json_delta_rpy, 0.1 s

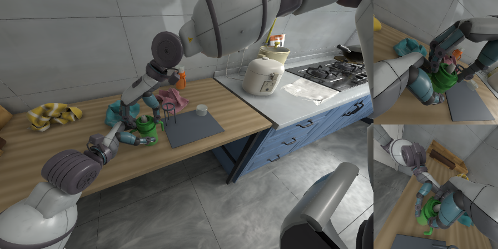R 624 -91 119, 0 0 -100, 35 94 0, 57, tips 22 17 153, 30 95 155, 6 95 154. L 630 -89 50, 0 -88 -48, -100 0 0, 59, tips 22 -14 153, 30 -94 154, 6 -94 154. Base. Camera 248 -43 428, 61 -38 -69, -53 -85 0

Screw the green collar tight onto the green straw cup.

{"right": {"grip": 0.49, "thumb": {"thumb_x": -0.5, "thumb_y": -3.6, "thumb_z": 0.0}, "index": {"index_x": 0.0, "index_y": 2.5, "index_z": 0.0}, "middle": {"middle_x": 0.0, "middle_y": 1.5, "middle_z": 0.0}}, "left": {"grip": 0.38}}
